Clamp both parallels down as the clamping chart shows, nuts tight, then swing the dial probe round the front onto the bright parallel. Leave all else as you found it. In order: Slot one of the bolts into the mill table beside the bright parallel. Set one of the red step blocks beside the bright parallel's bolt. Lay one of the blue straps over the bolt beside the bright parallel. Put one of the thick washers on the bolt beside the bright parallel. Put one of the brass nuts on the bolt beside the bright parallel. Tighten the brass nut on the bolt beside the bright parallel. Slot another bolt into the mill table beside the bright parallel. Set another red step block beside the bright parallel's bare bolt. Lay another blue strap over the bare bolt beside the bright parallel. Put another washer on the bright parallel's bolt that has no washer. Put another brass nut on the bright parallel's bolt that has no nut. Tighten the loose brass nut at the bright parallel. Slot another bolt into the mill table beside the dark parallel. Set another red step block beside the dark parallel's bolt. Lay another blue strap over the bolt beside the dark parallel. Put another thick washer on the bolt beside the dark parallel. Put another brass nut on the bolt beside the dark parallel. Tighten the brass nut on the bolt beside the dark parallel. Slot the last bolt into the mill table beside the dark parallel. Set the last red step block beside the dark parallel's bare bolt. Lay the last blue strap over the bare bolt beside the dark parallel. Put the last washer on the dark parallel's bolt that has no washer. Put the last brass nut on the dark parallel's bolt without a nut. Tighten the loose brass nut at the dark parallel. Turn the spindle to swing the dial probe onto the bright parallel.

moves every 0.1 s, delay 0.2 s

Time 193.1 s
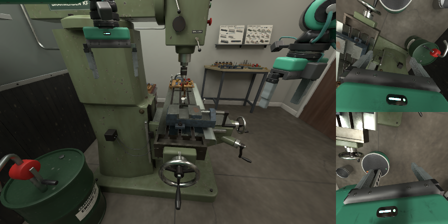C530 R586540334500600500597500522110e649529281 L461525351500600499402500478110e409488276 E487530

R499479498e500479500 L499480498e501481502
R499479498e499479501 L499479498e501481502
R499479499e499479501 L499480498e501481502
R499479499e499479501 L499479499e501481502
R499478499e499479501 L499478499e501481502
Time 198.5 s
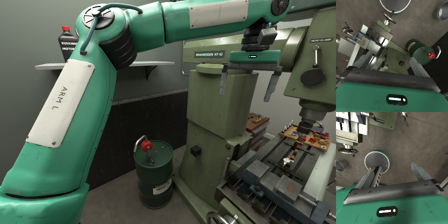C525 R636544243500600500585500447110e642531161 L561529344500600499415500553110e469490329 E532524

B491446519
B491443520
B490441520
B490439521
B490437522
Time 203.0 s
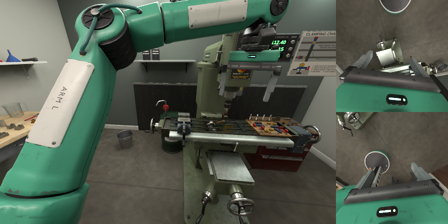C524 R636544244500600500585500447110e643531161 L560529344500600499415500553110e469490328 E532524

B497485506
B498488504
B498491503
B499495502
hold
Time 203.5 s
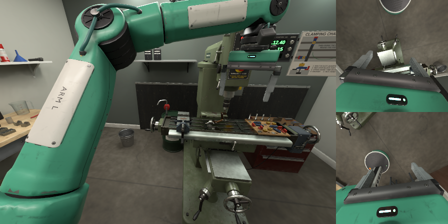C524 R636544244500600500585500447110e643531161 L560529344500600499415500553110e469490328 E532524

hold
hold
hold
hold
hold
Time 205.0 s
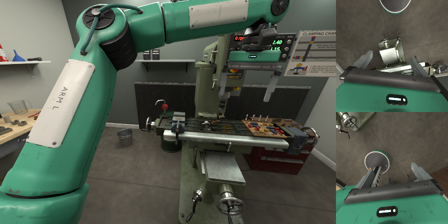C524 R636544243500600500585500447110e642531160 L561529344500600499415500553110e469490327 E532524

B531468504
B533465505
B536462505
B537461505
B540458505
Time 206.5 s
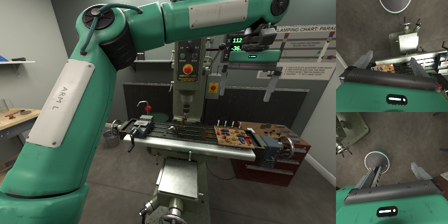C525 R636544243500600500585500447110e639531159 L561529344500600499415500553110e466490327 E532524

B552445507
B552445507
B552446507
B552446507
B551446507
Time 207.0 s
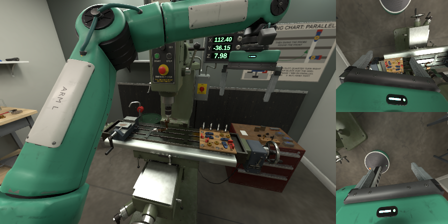C524 R636544243500600500585500447110e639531159 L560529344500600499415500553110e466490327 E532524

L497499500 B550447506
B549449506
B549449507
B547450507
B545452506
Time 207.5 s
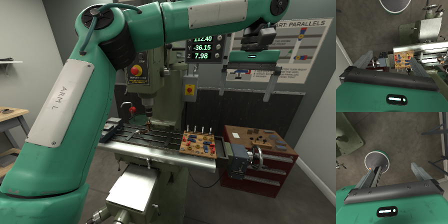C524 R636544243500600500585500447110e640531160 L560529344500600499415500553110e466490327 E532524

B544454506
B543456506
B540458505
B538459505
B536462505
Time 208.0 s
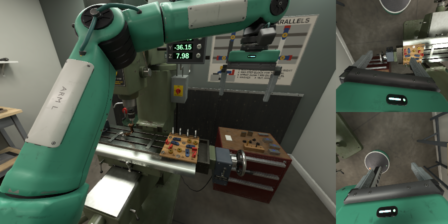C524 R636544243500600500585500447110e640531160 L560529344500600499415500553110e466490327 E532524

B534464505
B531467504
B529469504
B527472503
B524476503
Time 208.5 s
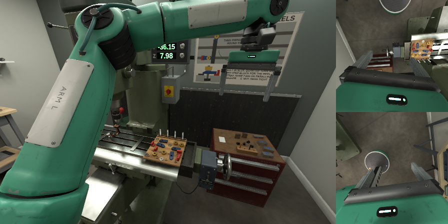C524 R636544243500600500585500447110e641531160 L560529344500600499415500553110e467490327 E532524

B520479503
B517481502
B515484502
B512488502
B509491501
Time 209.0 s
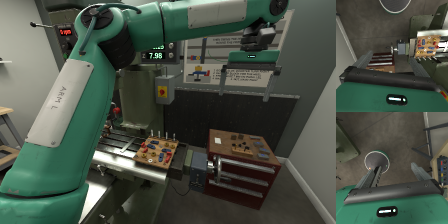C525 R636544243500600500585500447110e642531160 L560529344500600499415500553110e468490327 E532524

B506494501
hold
hold
hold
hold
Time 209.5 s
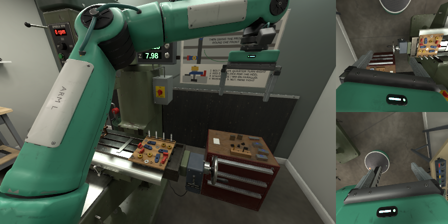C525 R636544243500600500585500447110e643531160 L560529344500600499415500553110e469490328 E532524

hold
hold
L498500501
L495502504499498499500
L492507510498495499500e496511513
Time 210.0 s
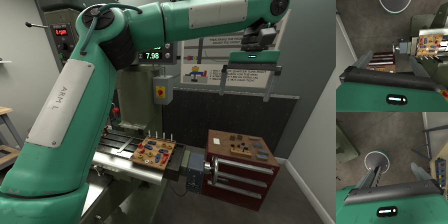C524 R636544243500600500585500447110e643531161 L560529344500600499415500553110e470490328 E532524

L489513517498492499500e494518521
L486518523497489499500e490524527
L483523528496486499500e486529531
L479528533496483499500e483535533
L475532537496480498500e478541534
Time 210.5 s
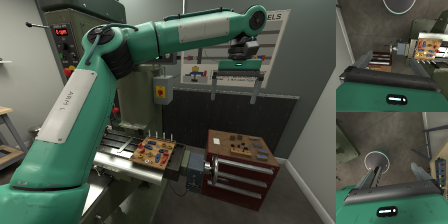C524 R636544244500600500585500447110e644531161 L556535353502600495409503541110e466496336 E532524

L470537541496477498500e474547534
L464541543496475499500e470551531
L459545544496473500500e467554527
L454547544497470501500e464556522
L448548543498468501500e461555516
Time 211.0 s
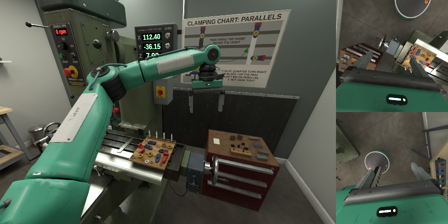C525 R636544243500600500585500447110e644531160 L541556374507599489400507499110e452519353 E532524

L443549541499467502500e458553509
L440547537499467503500e458550503
L438544532500468503500e459544498
L437541528501469504500e460536493
L438536523502470505500e463531490
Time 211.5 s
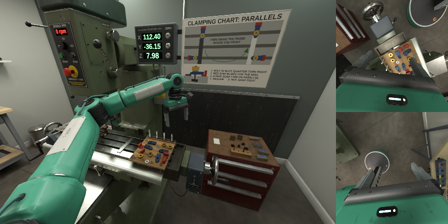C525 R636544243500600500585500447110e644532160 L511582396510599491419502442110e429549360 E532524

L443529517502474505500e469527490
L449524513502478505500e472520490
L457519510502481505500e479513489
L466513507502485504500e485510492
L477507504502490503500e491507495
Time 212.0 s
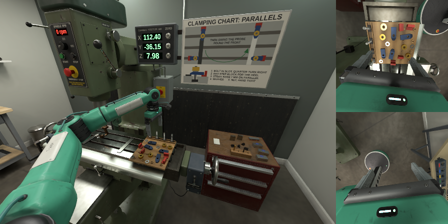C525 R636544243500600500585500447110e644531160 L481600407504600497457499410110e408565354 E532524

L488503501501495502500
L495501499
hold
hold
hold
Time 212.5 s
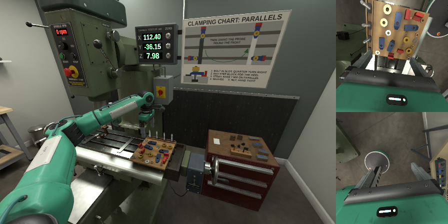C525 R636544243500600500585500447110e644531160 L472603409500600500469500405110e402568351 E532524

hold
hold
L500498498
hold
L499498498
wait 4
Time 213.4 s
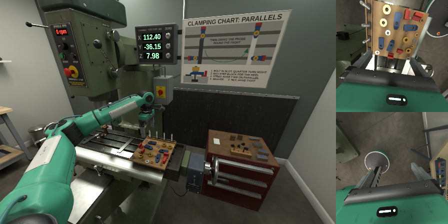C525 R636544243500600500585500447110e644531160 L472603409500600500469499405110e402568351 E532524

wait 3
L510503504501500500487
L522507509501500500463
L533512514
L541515518500500500460
L546517520
L547517520501500500477
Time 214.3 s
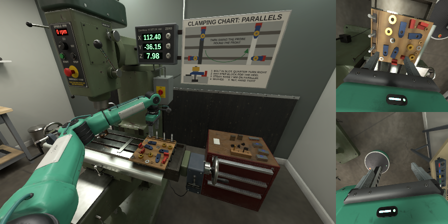C525 R636544243500600500585500447110e644531160 L483607414500600500469500405062e410569355 E532524

L542515518
L535512515501500499492e542501510
L526508511e532500506
L517505507e523499504
L509502503501500500500e513500501
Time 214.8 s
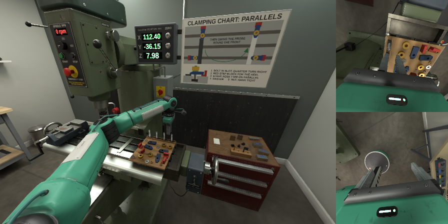C525 R636544243500600500585500447110e644531160 L506615424500600500469500405020e437571363 E532524

L502500501
hold
hold
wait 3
L498499500
hold
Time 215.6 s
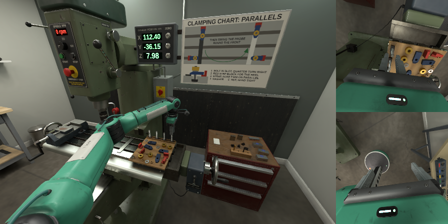C525 R636544243500600500585500447110e644532160 L509617425500600501469500405020e440572363 E532524

hold
hold
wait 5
L499508499
L500517499
L499519499499500500500
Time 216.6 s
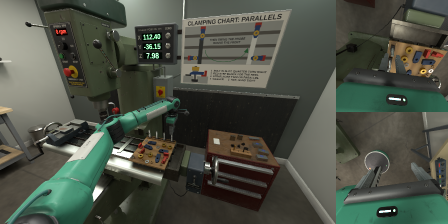C525 R636544243500600500585500447110e644532160 L509617426500600501469501405020e440572363 E532524

L499514499
L499507499
L499503498
hold
hold
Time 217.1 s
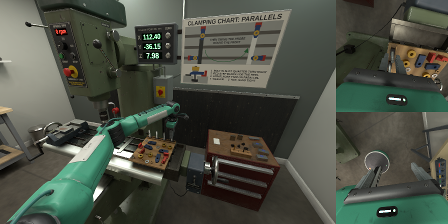C525 R636544243500600500585500447110e644532160 L509625425500600500469500405020e440575363 E532524

L499499500500500500479
hold
hold
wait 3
L499488498
L498478496
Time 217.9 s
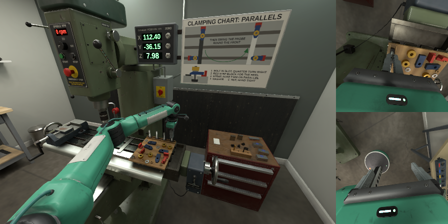C525 R636544243500600500585500447110e644532160 L508625425500600500469499405008e440575363 E532524

L492478489
L484486481
L474493475e463499492
L465498474500500499500e457500490
L457502486500500499500e460501489
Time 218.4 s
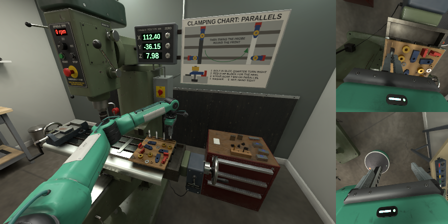C525 R636544243500600500585500447110e644532160 L505617421500600500469500405008e434573362 E532524

L451504502501500499500e464501488
L445505517502500499500e468499488
L441506525502500500500
R499499499 L440506528503500499500
L440506527503500499500
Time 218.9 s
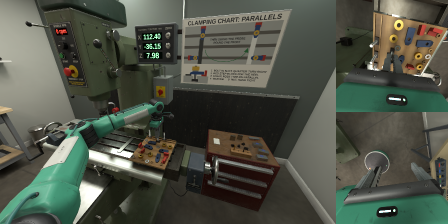C525 R636544243500600500585500447110e644531160 L479618420501600503469503405008e409573354 E532524

L442506526503500499500
L446505524503500500500e487498492
L454504521503500500500e491497494
L462503517503500500500e494498496
L471502512
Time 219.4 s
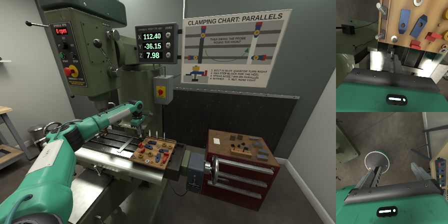C525 R636544243500600500585500447110e644531160 L448622434503600507469508405008e400573349 E532524

L480500509502500500500
L491499504
L497499500
hold
hold
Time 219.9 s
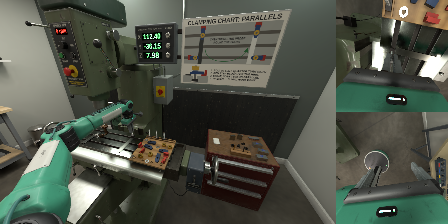C525 R636544243500600500585500447110e644531160 L437624440504599510469511406008e399572348 E532524

hold
hold
L501498499
L501498498
L501498498
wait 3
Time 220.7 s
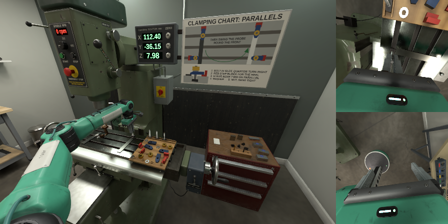C525 R636544243500600500585500447110e644531160 L437624440503599510469511406008e398572348 E532524

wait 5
L500500499
L500501499
L500503499
L500503499
L500503499
L500503498
L500503498
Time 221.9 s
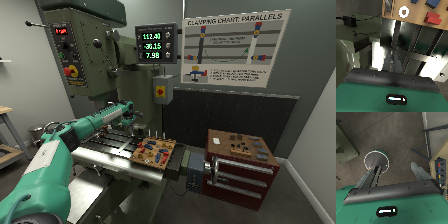C525 R636544243500600500585500447110e644531160 L437625440503599510469511406008e399573348 E532524

L500502499
L500502499
L500502499
L500502498
L500502497
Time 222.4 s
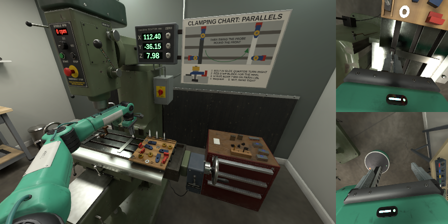C525 R636544243500600500585500447110e644531160 L437627440503599510469511406008e399574348 E532524

L499502497
L499502497
L499503497498500500500
L499504499495500501500
L500503501493500502500
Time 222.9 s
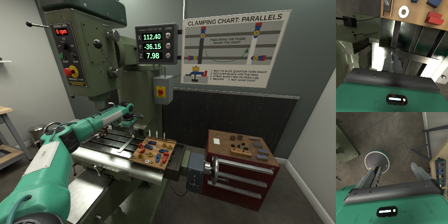C524 R636544243500600500585500447110e644531160 L437627439504599511469512406008e398574348 E532524

L501502501493500503500
L501502501495500502500
L500502500
L500503499
L499504499
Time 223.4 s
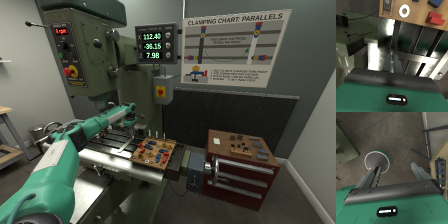C525 R636544243500600500585500447110e644531160 L437630440501600500469501405008e405574352 E532524

L500505499
L500504499
L500504499
L500503499
L500503499
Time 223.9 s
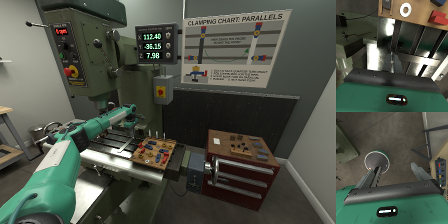C525 R636544243500600500585500447110e644531160 L438633440501600500468500405008e406576352 E532524

L500504499
L500505499
hold
hold
L500503499499511500500
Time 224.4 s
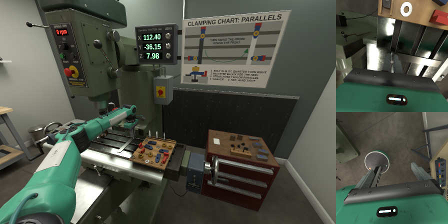C524 R636544243500600500585500447110e644531161 L437634441500600501469501405008e406576353 E532524

L500502499500525500500
L499502499500540499500
L499502498500550499500e500498500
L499502498500556500500
L499502499500557500500
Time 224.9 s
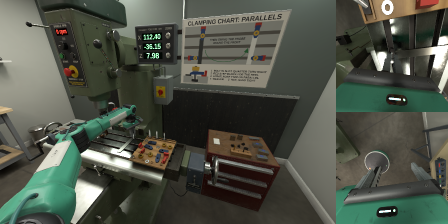C524 R636544243500600500585500447110e644531161 L437633440501600500431501427008e406576353 E532524

L499502499500553500500
L499502498500546500500
L499502498499538500500e503498501
L498502499499529500500
L499502499499520500500
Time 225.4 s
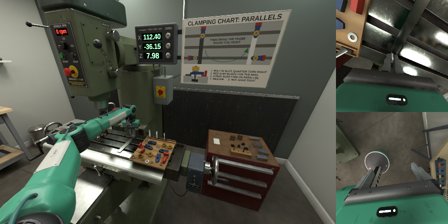C524 R636544243500600500585500447110e644531160 L437633440501600500401501513008e406576352 E532524

L499502498500512500500
L499502498500506500500
L499502498
hold
hold
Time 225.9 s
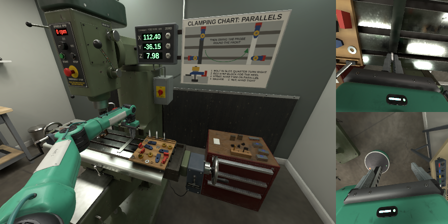C525 R636544243500600500585500447110e644531160 L437634440501600500408501539008e406575353 E532524

L499499499500500500500
hold
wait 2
L499499499500500500516
hold
hold
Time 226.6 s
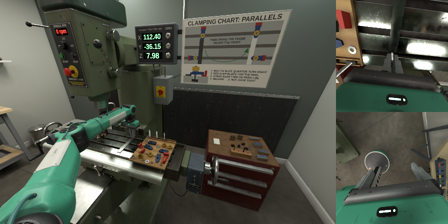C525 R636544243500600500585500447110e644531160 L437634440501600499408502539021e406575352 E532524

hold
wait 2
L501489498500501501500
L502480496
L505478493
L510482490500499500503
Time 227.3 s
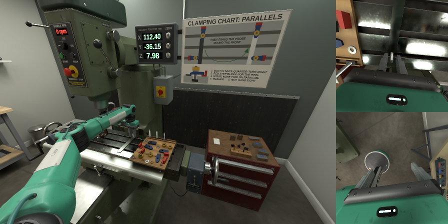C525 R636544243500600500585500447110e644531160 L437632440501600499408501539024e406575352 E532524

L521489483
L531497475500498500500
L540501467500497500500
L546501462500496500505e497502498
L548502460499496500500e502501501
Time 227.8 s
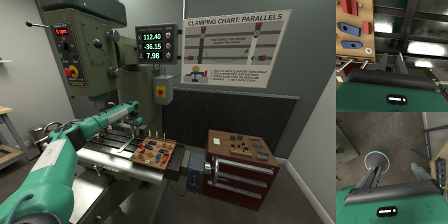C525 R636544243500600500585500447110e644531160 L446625433500600500407500538027e403573351 E532524

L550502459499496500500e506503503
L551502459500496500500e509503505
L549501460500496500505
L547501461500496500500
L544502464499497500500
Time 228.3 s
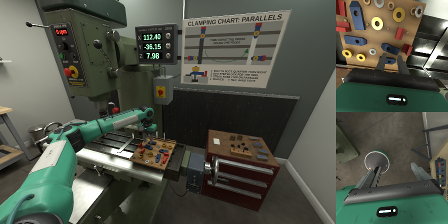C525 R636544243500600500585500447110e644531160 L472626412499600500405499531032e403574351 E532524

L538501469499497500500
L531501474500498499503
L522500481500498499500
L514500487
L508500493
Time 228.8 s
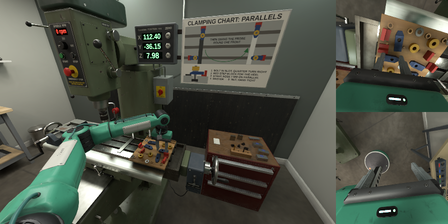C525 R636544243500600500585500447110e644531160 L494627394499600500403499525040e411577355 E532524

L503500497e504497502
hold
hold
L499499499
hold
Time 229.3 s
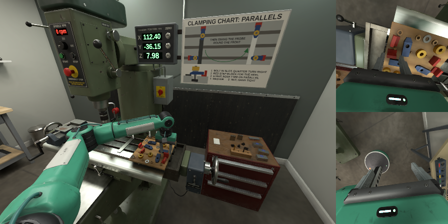C525 R636544243500600500585500447110e644531160 L499628391499600500403499524040e413577356 E532524

hold
hold
hold
L498499500
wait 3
L501506500
L501512500501499500500
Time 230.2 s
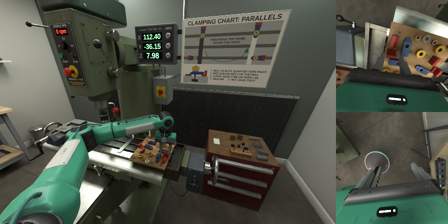C525 R636544243500600500585500447110e644531160 L499628391499600499403500524040e413577356 E532524

L500510500
L499504500
hold
hold
L500499499500500499460
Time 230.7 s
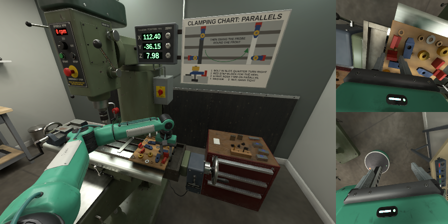C525 R636544243500600500585500447110e644531160 L499632391499600500403499523040e413578356 E532524

hold
L499499499500500500500
hold
hold
hold
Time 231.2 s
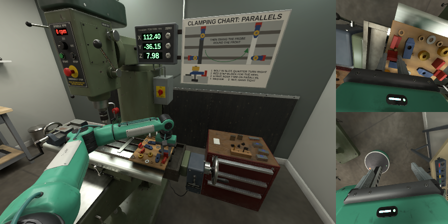C525 R636544243500600500585500447110e644531160 L499632391500600500403500523029e413578356 E532524

L499488499
L498478500
L493478505
L486484513
L475491524500501500500
L467496532
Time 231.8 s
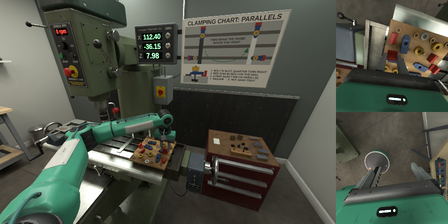C524 R636544243500600500585500447110e644531160 L497624393500600500403500523029e413576356 E532524

L460498538500502500500
L456498542500502500500e492493497
L455498543500502500500
L455497544501502500500
L456499544501502500500
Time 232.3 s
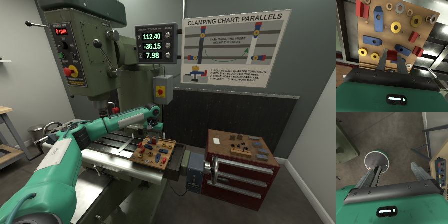C525 R636544243500600500585500447110e644531160 L475623416500600499404501526029e407573353 E532524

L456498544501502501500
L456498543501502501500
L457498542
L462498538501502500500
L468499532e528493511
